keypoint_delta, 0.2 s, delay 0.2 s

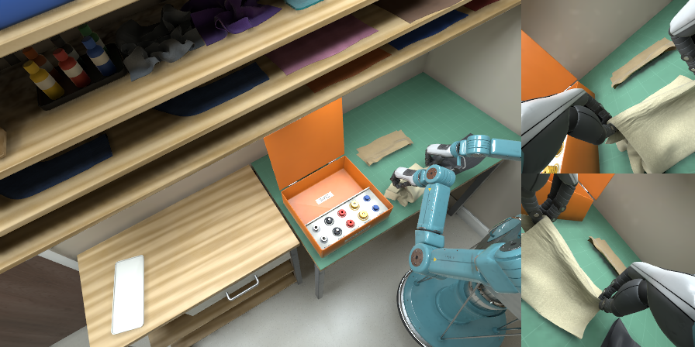R 548 1120 712, 0 100 0, -66 0 75, 0, tips 14 43 124, 21 52 126, 4 43 123. L 399 1099 607, 0 100 -1, 66 -1 -75, 0, tips 16 -47 121, 19 -56 125, 5 -50 123. Base. Camera 1178, -13 83 55, 99 16 0

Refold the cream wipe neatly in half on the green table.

R491516508503500498497500505t504524489i498481492m501496497 L486527513501500502501500502t501487494i501515494m500503499 B500500500
